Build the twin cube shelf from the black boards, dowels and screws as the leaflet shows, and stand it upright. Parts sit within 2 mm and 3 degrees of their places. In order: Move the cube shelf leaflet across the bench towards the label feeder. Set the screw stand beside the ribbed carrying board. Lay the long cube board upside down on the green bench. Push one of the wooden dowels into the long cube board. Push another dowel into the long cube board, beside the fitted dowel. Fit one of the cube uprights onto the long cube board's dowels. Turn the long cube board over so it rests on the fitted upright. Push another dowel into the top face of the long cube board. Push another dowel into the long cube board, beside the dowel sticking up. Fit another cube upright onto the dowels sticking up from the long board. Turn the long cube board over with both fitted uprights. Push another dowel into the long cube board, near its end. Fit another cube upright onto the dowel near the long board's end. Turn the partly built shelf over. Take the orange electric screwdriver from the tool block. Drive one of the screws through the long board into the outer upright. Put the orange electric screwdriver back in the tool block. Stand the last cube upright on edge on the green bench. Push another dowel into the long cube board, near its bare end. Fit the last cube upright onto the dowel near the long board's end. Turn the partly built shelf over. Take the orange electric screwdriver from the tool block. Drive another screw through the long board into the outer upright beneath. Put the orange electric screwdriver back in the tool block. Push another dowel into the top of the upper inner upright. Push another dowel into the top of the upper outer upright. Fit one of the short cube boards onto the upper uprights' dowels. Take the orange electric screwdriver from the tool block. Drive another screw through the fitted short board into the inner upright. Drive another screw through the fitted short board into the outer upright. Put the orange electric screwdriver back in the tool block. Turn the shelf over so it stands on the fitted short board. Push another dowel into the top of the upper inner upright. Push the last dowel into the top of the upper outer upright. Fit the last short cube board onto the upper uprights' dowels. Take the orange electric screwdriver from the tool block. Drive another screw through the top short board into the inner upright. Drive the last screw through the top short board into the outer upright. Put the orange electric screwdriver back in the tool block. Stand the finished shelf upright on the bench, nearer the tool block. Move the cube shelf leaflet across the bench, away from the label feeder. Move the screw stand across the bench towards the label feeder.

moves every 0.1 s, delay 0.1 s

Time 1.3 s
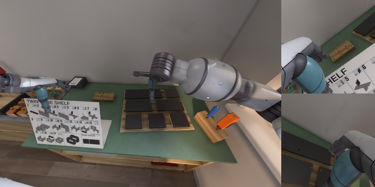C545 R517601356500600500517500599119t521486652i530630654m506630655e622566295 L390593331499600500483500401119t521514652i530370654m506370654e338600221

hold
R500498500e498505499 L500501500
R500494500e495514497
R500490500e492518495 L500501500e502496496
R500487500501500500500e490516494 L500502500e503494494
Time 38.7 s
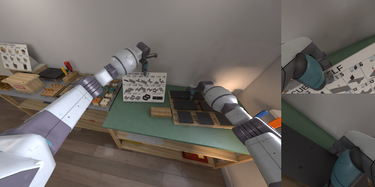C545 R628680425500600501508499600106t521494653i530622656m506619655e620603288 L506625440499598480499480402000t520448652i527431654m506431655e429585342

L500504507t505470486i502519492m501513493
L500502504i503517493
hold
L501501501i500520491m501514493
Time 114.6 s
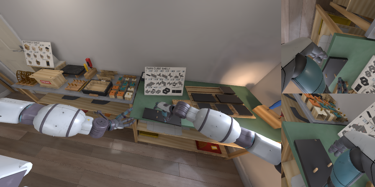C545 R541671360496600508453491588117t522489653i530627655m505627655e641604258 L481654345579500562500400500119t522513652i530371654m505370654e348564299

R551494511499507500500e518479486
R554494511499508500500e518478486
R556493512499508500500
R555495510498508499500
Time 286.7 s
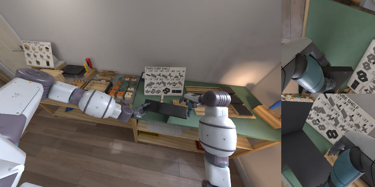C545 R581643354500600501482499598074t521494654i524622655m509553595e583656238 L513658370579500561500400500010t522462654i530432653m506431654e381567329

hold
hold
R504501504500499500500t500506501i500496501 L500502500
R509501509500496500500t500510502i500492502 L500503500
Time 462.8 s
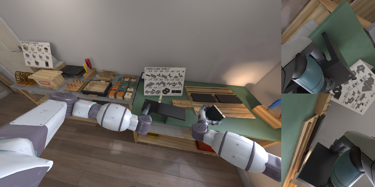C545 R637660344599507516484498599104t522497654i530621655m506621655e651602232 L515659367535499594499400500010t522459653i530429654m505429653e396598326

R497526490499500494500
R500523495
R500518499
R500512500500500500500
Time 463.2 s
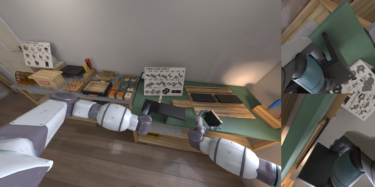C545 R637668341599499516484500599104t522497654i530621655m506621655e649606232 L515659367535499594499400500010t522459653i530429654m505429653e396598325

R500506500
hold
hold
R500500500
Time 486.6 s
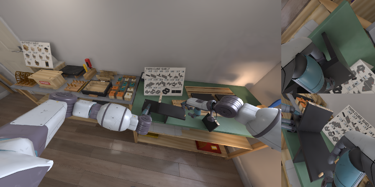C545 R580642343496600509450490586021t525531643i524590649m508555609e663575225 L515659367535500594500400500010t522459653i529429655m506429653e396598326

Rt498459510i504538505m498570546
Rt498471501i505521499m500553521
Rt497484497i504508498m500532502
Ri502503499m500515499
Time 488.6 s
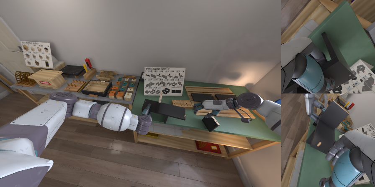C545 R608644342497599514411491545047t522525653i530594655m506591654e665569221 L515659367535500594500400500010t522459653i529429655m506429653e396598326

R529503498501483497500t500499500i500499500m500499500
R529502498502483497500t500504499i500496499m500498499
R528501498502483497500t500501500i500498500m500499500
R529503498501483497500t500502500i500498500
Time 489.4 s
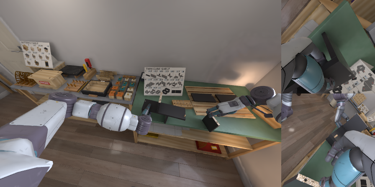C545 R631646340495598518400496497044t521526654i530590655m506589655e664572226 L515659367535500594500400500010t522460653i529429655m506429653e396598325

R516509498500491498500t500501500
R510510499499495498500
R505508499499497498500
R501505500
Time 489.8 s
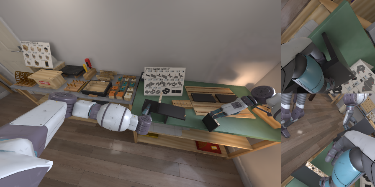C545 R637649340495598518401497486043t522527654i530589655m506589655e663574230 L515659367535500594500400500010t522460653i529429655m506429653e396598325

R500502500
hold
hold
hold
R499503500500501500500t500504500i500497500m500497500
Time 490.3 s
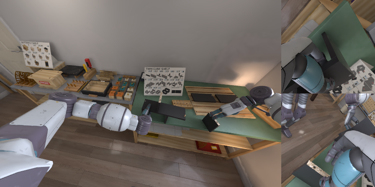C545 R637650340496598518401498485043t522527654i530589655m506589655e663575231 L515659367535500594500400500010t522460653i529429655m506429653e396598325

R499507499500502500500t500506500i500494500m500494500
R499514499500502500500
R499519499500502500500t500503499i500498499m500499499
R499523499t500507498i500496499m500498499e498505502
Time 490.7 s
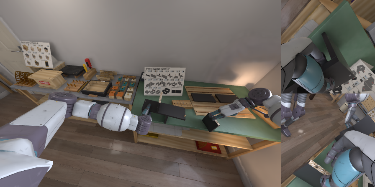C545 R637655339496598517401498487031t522532653i530584655m506584655e662577230 L515659367535500594500400500010t522460653i529429655m506429653e396598325

R500524500t500502500i500498500m500499500
R500521500t500506499i500495500m500497500
R499517500t501509498i500494499m500496499
R500509500t500497500i500501500m500499500
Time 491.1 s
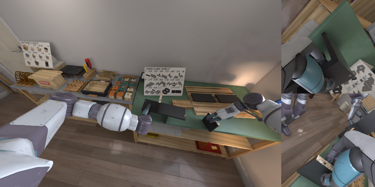C545 R636663339496598517401498488024t522537653i530580654m506583654e661579232 L515659367535500594500400500010t522460653i529429655m506429653e396598325

R500504500m500501500
Rm500502501
hold
hold
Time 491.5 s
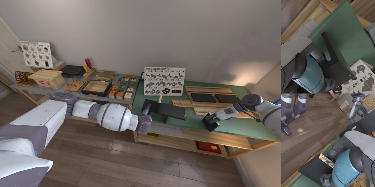C545 R636665339496598518401498488028t522534653i530582654m506583654e661580232 L515659367535500594500400500010t522460653i529429655m506429653e396598325

hold
Rt500502500i500499500m500498500
Rt500504500i500496500m500495500
Rm500495500
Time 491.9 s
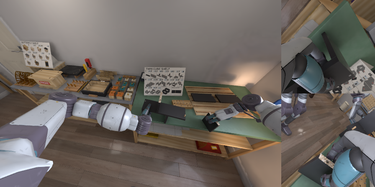C545 R636665339496598518401498488028t522534653i530582654m506582655e661580232 L515659367535500594500400500010t522460653i529429655m506429653e396598325

Rt500504500i500496500m500495500
Ri500496500m500495500
Rt500503500i500496500m500495500
Rt499503500i500496500m500495500
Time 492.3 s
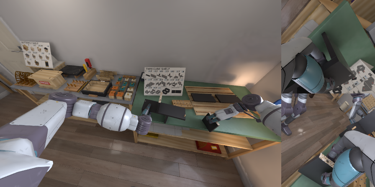C545 R636665339496598518401498488016t522538653i530576654m506574655e661580232 L515659367535500594500400500010t522460653i529429655m506429653e396598325

Ri500496500m500495500
Rt500499500i500496500m500499499
Ri500496500m500500499
Rt500499500i500495500
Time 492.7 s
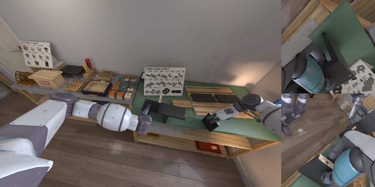C545 R636665339496598518401498488014t521538653i530572655m506572655e661580232 L515659367535500594500400500010t522460653i529429655m506429653e396598325

Rt500506499i500498499m500497500
Rt501514497i500495498m500495499
Rt502521494i500491496m500493498
Ri500489496
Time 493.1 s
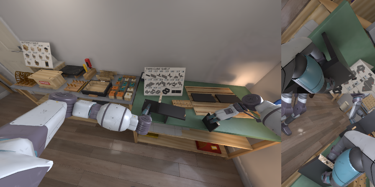C545 R636665339496598518401498488011t522540653i530571655m506571655e661580232 L515659367535500594500400500010t522460653i529429655m506429653e396598325

Ri499488496m500492497
hold
hold
hold
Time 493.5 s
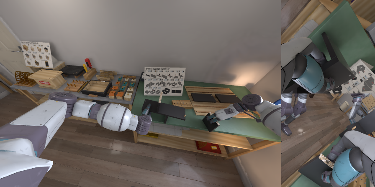C545 R636665339496598518401498488010t522541653i529571655m505571655e661580232 L515659367535500594500400500010t522460653i529429655m506429653e396598325

R500498500
R500495500
R500488500
R500482500
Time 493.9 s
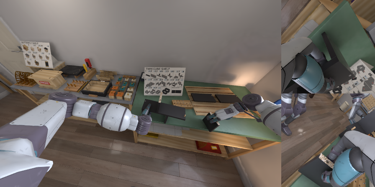C545 R636663339496598518401498488010t522541653i529571655m505570655e661579231 L515659367535500594500400500010t522460653i529429655m506429653e396598325

R496475501500501500500
R489470501500503500500
R480467503500505500500
R472466504500506500500e504486495
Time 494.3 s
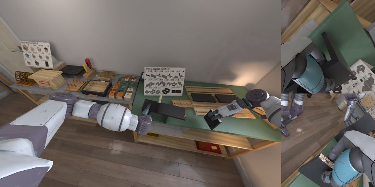C545 R634653340497598518400499491010t522541653i529571655m505570655e662576230 L515659367535500594500400500010t522460653i529429655m506429653e396598325

R464468506500507501500t500518494i500488495e504487497
R460469506500509501500
R458472506500509501500 L499500500
R458470506501509500500
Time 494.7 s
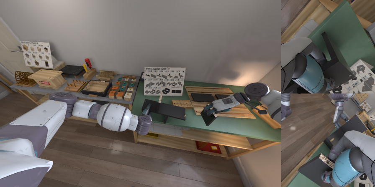C545 R619640342499598517400499502010t521541653i529571654m505570655e664571228 L515659367535500594499400500010t522460653i529430655m506429653e396598325

R457470506501509501500
R457470507500510501500
R457471507500510501500
R458471507500509501500
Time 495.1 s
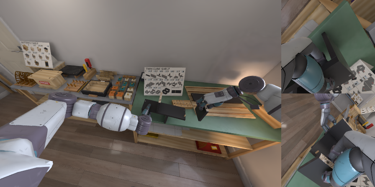C545 R601628345502598517401499516010t521541653i529571654m505570655e664570230 L515658367535500594500400500010t522460653i529429655m506429653e396598325

R460473506501509501500e498497512
R462476505501508501500e497497513
R468485504501507501500e497500512
R476494503500505501500
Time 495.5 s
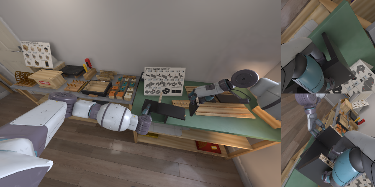C545 R584617348504598518404498529010t521541653i529571654m505570655e663569237 L515659367535499594499400500010t522459653i529429655m506429653e396598326

R486505501
R494506501501501500500
R499506500
R500503500
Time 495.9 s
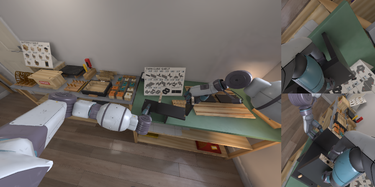C545 R580620348504598518405498531010t521541653i529571654m505570655e662571238 L515659367535500594500400500010t522460653i529429655m506429653e396598325

hold
hold
hold
R500504499500499500500
R501508499t500518495i500489496m501492496
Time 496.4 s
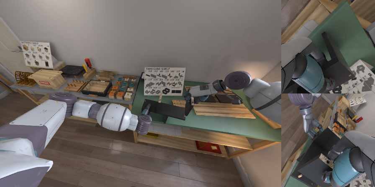C545 R580620348504598518405498531010t521541653i529571654m505570655e662571238 L515659367535500594500400500010t522460653i529429655m506429653e396598325

R501510499501498500500
R501509500501497500500
R500506500
R500504500
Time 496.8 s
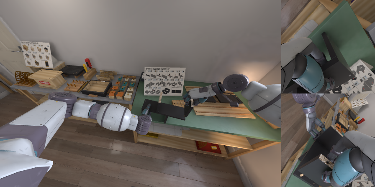C545 R581624348503598519404498528010t521541653i530571654m506570655e662572238 L515659367535500594500400500010t522460653i529429655m506429653e396598325

hold
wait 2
R501500500
R501501500
R501502500
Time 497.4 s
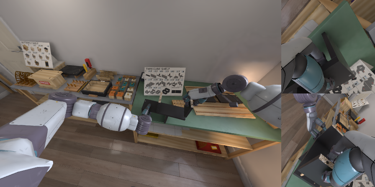C545 R581625348503598519404498528010t521541653i530571654m506570655e662573238 L515659367535500594500400500010t522460653i529429655m506429653e396598325

R500503500
R500504500
R500504500
R500504500
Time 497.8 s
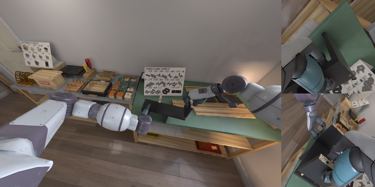C545 R581626348503598519404498528010t521541653i530571654m506570655e662573238 L515659367535500594500400500010t522460653i529429655m506429653e396598325

R500505499 L500500500
R500506499 L500502500
R500507499 L500503500
hold
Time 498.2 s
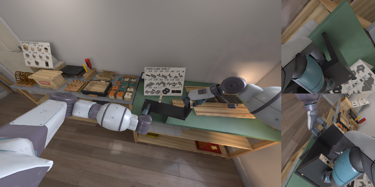C545 R581628349503598519404498528010t521541653i530571654m506570654e662574238 L515659367535499594499400499010t522460653i529430655m506430653e396598326

R500505500
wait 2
Rt501528489i500483493m501488494 Lt501473491i500512495m501508496
Rt503538483i499476489m501485492 L500502500t504461484i500521491m501513494
R500506500t504539483i499475489 L500503500t504458481i499522490m501514493
R500508500t504539483m501484492 Lt504458481
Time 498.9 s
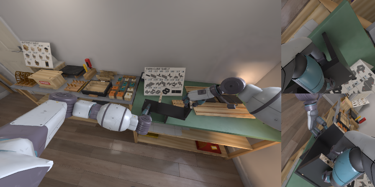C545 R581628349503598519404498528008t521542653i530570654m505570654e662574238 L515659367535499594499400499009t522460653i530432654m506431653e396599326

R500510500 L500503500
R500511500 L500504499i504522490
R501512500 L500505499
R501513500t506540481i495476488m502485493 L500505500
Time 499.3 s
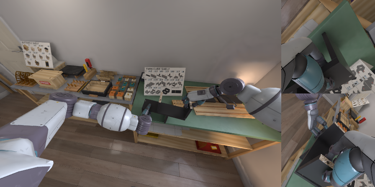C545 R581629349503598519404498528008t521541653i533569654m505570654e662575238 L515659368535499594499400499008t522461653i531432654m506431653e396599326

Li494518491m500512493
Lt504456480i492516492
hold
Li498518492m501511494
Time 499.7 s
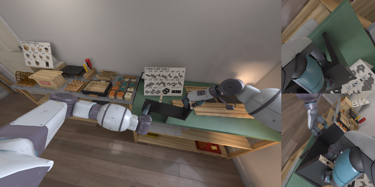C545 R581630349503598520404497528008t521541653i535568654m507570654e662575238 L515659368535499594499400499009t520462653i531433653m505432652e396599326

L500505500
hold
R501510499t505538484i494479490m500486494 Lt506458482i497517493
R500508499t504534487i494481492m500487495 L499504500t505462484i496514494m501509495
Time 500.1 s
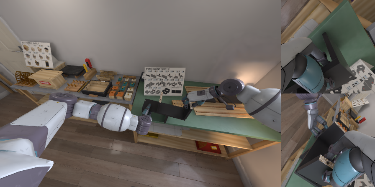C545 R581630349503598520404497528008t521541653i535568654m507571654e662575238 L515659368534499594499400499009t521462653i533433654m506432652e396599326

R500505500t504531488i495483492m500488495 L499503500t505465486i497512495m501508496
R500503501t504529489i497483493m500489495 L500502500t505467487i497511495
R500501501t505527490i498484493m500489495 L500501500t505468488m500507496
R501501500t505526491i498485494 L500500500t505470489i499510496
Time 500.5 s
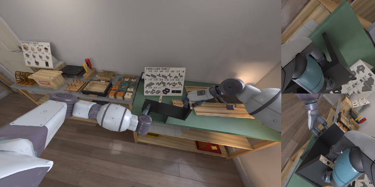C545 R581629348503598519404498528009t520541652i531569654m506571655e662575238 L515659367534499594499400499009t521461653i530432654m506431653e396599325

R501501500m500490496
Rt504525492 Lt505472490
Ri499485494
Rt504524492
Lt504473491
hold
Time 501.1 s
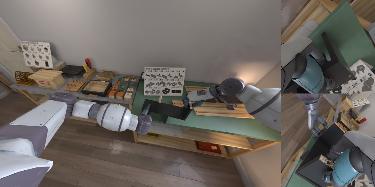C545 R581629348503598519404498528009t520541653i530570654m505571655e661575238 L515659367534499594499400499009t521460653i530430654m505430653e396598325

hold
L500502500
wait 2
L501502499
R501502500500501500500
R501502500500503500500 L500501499
R501502500500504500500t503523492i499486494
R501502500500505500500 L500500500t505474490i499511496m501508497
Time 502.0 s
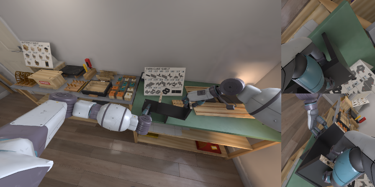C545 R581629349504598519405498530009t519541653i530570654m505571655e662574237 L515659367534499594499400500009t521460653i530430654m505430653e396598325

R501501500500504500500
hold
R501501500500501500500
hold
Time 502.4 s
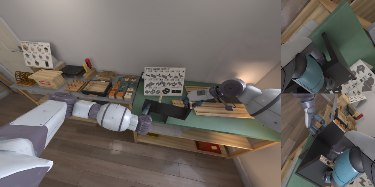C545 R581629348505598519406498534010t519541653i530570654m505571655e662574237 L515659367534500594500400500009t521459653i529430654m506430653e396598325

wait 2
R500502500t501512497i499493498m500495498 L500501500t505477492i500509497m501508497
Rt500499500i500499500m500499500 Lt504479493i500508497m500507497
Ri500501500m500501500 Lt504480493
Lt504481494
Rt501500500i500501500m500501500 Lt504482494m501506497
